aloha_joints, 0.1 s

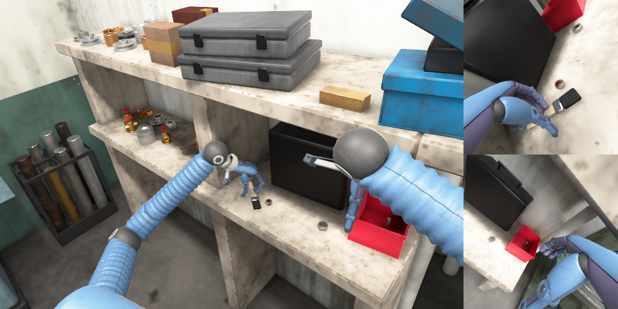R joints 128 34 -80 109 -94 97 -105, 632 -42 296, 0 0 -100, 100 0 0, 116, tips 15 -27 139, 23 111 142, 6 111 142, -11 111 137. L joints 56 54 -19 108 68 -89 2, 738 433 23, 5 4 -100, -88 47 -3, 36, tips 15 -17 144, 24 -68 142, 7 -67 142, -9 -32 71. Torso joints 229. Camera 98 -236 816, 54 63 -55, 71 -70 -10
[0.985, 0.946, -0.339, 1.878, 1.186, -1.552, 0.027, 0.31, 0.015, -0.017, 0.144, 0.024, -0.068, 0.142, 0.007, -0.067, 0.142, -0.009, -0.032, 0.071, 2.239, 0.592, -1.397, 1.908, -1.645, 1.699, -1.839, 1.00, 0.015, -0.027, 0.139, 0.023, 0.111, 0.142, 0.006, 0.111, 0.142, -0.011, 0.111, 0.137, 0.229]

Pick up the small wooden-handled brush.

[0.975, 0.953, -0.326, 1.891, 1.191, -1.578, 0.115, 0.31, 0.015, -0.016, 0.144, 0.024, -0.068, 0.142, 0.007, -0.067, 0.142, -0.009, -0.032, 0.070, 2.239, 0.592, -1.398, 1.908, -1.646, 1.699, -1.839, 1.00, 0.015, -0.027, 0.139, 0.023, 0.111, 0.142, 0.006, 0.111, 0.142, -0.011, 0.111, 0.137, 0.229]
